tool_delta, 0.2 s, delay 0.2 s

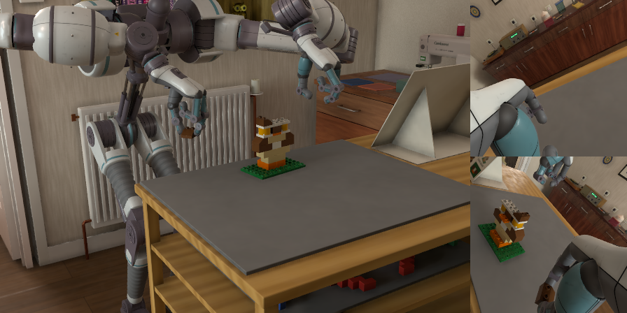R -129 391 1404, 0 100 -1, 90 0 -44, 12, tips 21 35 152, 24 81 154, 9 54 81. L 206 328 1406, -1 100 1, -68 -2 73, 24, tips 24 -27 133, 25 -89 135, 9 -54 92. Base. Camera 546, -1 32 95, 100 2 0

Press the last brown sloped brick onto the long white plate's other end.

R581575469500500523488t502522494i503478493m500501497 L460413492501500494501t500501501i500500500m500500499 B500500500
